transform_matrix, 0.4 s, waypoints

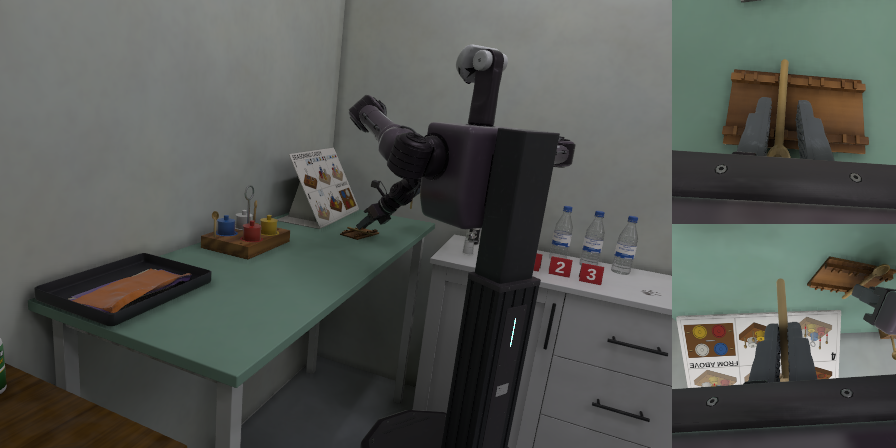R 479 -167 157, 52 47 -71, -67 74 0, 7. L 499 44 42, 67 24 -70, 33 -94 0, 22. Base. Camera -929 1076 489, 82 -52 -25, -52 -85 8
right matrix: -0.530 -0.669 0.521 0.479 -0.474 0.743 0.472 -0.167 -0.703 0.003 -0.711 0.157; gripper: 0.007
left matrix: 0.665 0.334 0.668 0.499 0.232 -0.943 0.240 0.044 0.710 -0.004 -0.704 0.042; gripper: 0.022
base: 0.000 0.000 0.000

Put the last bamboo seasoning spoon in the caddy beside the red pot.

right matrix: -0.529 -0.669 0.521 0.479 -0.475 0.743 0.472 -0.164 -0.703 0.002 -0.711 0.157; gripper: 0.000
left matrix: 0.665 0.334 0.668 0.499 0.232 -0.943 0.240 0.046 0.710 -0.004 -0.704 0.041
